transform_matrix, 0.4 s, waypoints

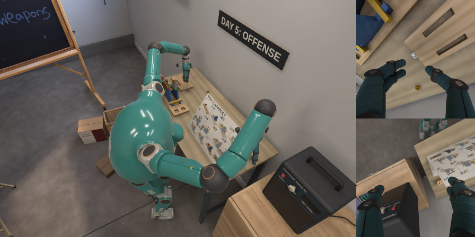R 453 -239 430, 0 0 -100, 0 100 0, 126, tips 0 -75 146, 12 74 147, -12 74 147. L 301 663 110, 6 -20 -98, 36 92 -16, 39, tips 0 29 145, 12 -28 147, -12 -28 147. Base. Camera 104 -731 1204, 6 66 -75, 100 -9 -1
right matrix: -1.000 -0.001 -0.003 0.453 -0.001 1.000 0.003 -0.239 0.003 0.003 -1.000 0.430; gripper: 0.126; thumb: 0.000 -0.075 0.146; index: 0.012 0.074 0.147; middle: -0.012 0.074 0.147
left matrix: -0.931 0.359 0.065 0.301 0.341 0.919 -0.197 0.663 -0.130 -0.162 -0.978 0.110; gripper: 0.039; thumb: 0.000 0.029 0.145; index: 0.012 -0.028 0.147; middle: -0.012 -0.028 0.147
base: 0.000 0.000 0.000

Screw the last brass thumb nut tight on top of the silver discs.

right matrix: -1.000 -0.001 -0.003 0.453 -0.001 1.000 0.004 -0.239 0.003 0.004 -1.000 0.429
left matrix: -0.955 0.296 0.005 0.452 0.296 0.955 -0.032 0.609 -0.014 -0.029 -0.999 0.075; gripper: 0.040; thumb: 0.000 0.028 0.145; index: 0.012 -0.027 0.147; middle: -0.012 -0.027 0.147
